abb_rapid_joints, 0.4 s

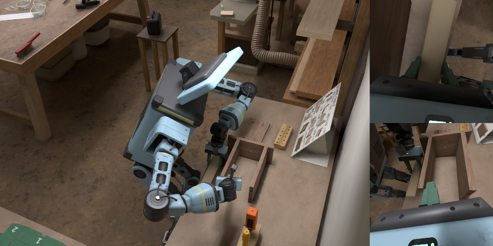R joints 86 93 -71 128 138 -55 102, 341 -263 953, -1 82 -57, 100 2 0, 0. L joints 103 8 -103 125 63 -65 -162, 246 -84 815, -8 -36 -93, -97 23 0, 51. Torso joints 400. Base. Camera 393 -1357 2312, -16 72 -68, 98 18 -5
T_ROB_R: MoveAbsJ [85.6,92.6,-70.9,127.6,137.9,-55.3,101.9], vmax, fine, tool0;
T_ROB_R: g_MoveTo 0.0;
T_ROB_L: MoveAbsJ [102.7,8.3,-103.5,124.8,62.7,-65.3,-162.4], vmax, fine, tool0;
T_ROB_L: g_MoveTo 51.0;
Set_torso [400.3];
Set_base [0.0,0.0,0.0];

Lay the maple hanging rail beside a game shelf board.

T_ROB_R: MoveAbsJ [85.6,92.5,-70.9,127.6,137.9,-55.3,102.0], vmax, fine, tool0;
T_ROB_L: MoveAbsJ [101.1,9.2,-105.6,124.0,60.4,-63.8,-163.5], vmax, fine, tool0;
T_ROB_L: g_MoveTo 41.0;
Set_base [0.0,0.1,0.0];
